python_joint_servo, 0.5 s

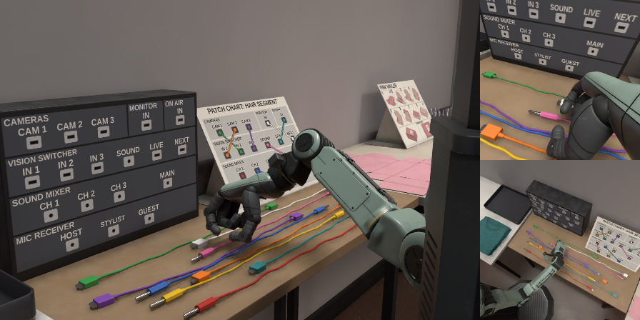R joints -38 6 109 36 -82 -6, 361 427 815, -39 28 -88, 52 85 4, 13, tips 22 33 129, 23 79 131, 8 52 90, -13 49 80. Torso joints 580. Base. Camera -597 243 1205, 96 15 -22, 16 -99 0
arm.servo_j([-0.661, 0.103, 1.900, 0.622, -1.439, -0.102])
arm.gripper.move(0.013)
arm.move_thumb(0.022, 0.033, 0.129)
arm.move_index(0.023, 0.079, 0.131)
arm.move_middle(0.008, 0.052, 0.090)
arm.move_ring(-0.013, 0.049, 0.080)
torso.move(0.580)
base.move(0.000, 0.000, 0.000)

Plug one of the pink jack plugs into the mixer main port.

arm.servo_j([-0.694, 0.137, 1.823, 0.631, -1.414, -0.135])
arm.gripper.move(0.012)
arm.move_thumb(0.022, 0.035, 0.129)
arm.move_index(0.023, 0.079, 0.130)
arm.move_middle(0.008, 0.053, 0.090)
base.move(0.000, 0.000, -0.001)
